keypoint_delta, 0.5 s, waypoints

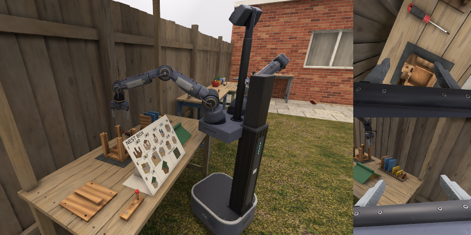R 565 237 1589, -100 7 1, -1 -35 94, 110. L -395 407 1101, -11 97 20, 99 13 -6, 87. Base. Camera 641, 0 35 94, 100 0 0

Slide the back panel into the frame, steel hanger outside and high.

R500500500500500500500500500 L549503624382465576497473512 B500500500
